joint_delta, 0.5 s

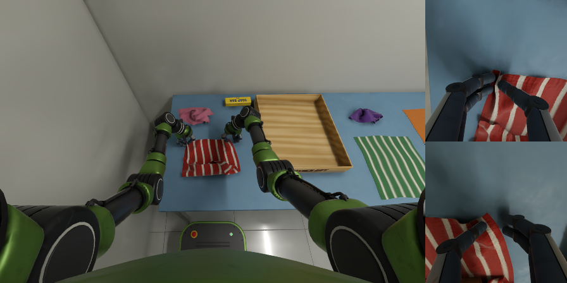R joints -5 28 52 39 -80 85, 616 -110 21, 1 -2 -100, 5 -100 2, 24, tips 0 -24 147, 12 17 147, -12 17 147. L joints 0 21 61 40 -77 92, 598 150 16, 0 0 -100, 17 -99 0, 5, tips 0 11 144, 12 -10 145, -12 -12 146. Torso joints 721. Base. Head 0 60. Camera 100 0 909, 49 0 -87, 0 -100 0

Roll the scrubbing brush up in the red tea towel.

R488493532482488528505t500499498i500506500m500506500 L496502491501507498495t500480490i500516493m500517493 B500500500 E500500
